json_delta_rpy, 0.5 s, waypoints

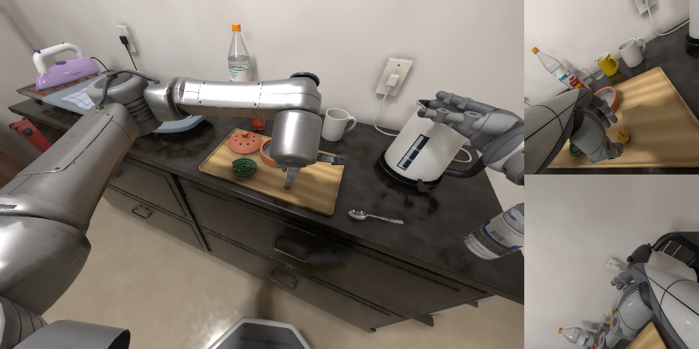R 515 -276 282, 65 76 4, 75 -63 -20, 104, tips 9 -10 133, 25 112 135, 7 113 135, -11 113 131. L 511 -24 64, 4 1 -100, -100 -7 -4, 36, tips 14 -25 134, 26 -77 136, 7 -77 135, -11 -43 71. Camera 134 7 461, 68 8 -73, 11 -99 0

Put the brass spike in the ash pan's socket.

{"right": {"position": {"x": 0.1, "y": 0.5, "z": 0.3}, "rotation": {"roll": 0.0, "pitch": -0.1, "yaw": 0.0}}, "left": {"position": {"x": 5.0, "y": -1.0, "z": -32.2}, "rotation": {"roll": -0.1, "pitch": 0.0, "yaw": -0.1}, "grip": 0.32, "thumb": {"thumb_x": 0.0, "thumb_y": -3.0, "thumb_z": 0.0}, "index": {"index_x": 0.0, "index_y": 2.0, "index_z": 0.0}, "middle": {"middle_x": 0.0, "middle_y": 0.6, "middle_z": -0.1}, "ring": {"ring_x": 0.0, "ring_y": 0.0, "ring_z": 0.1}}}
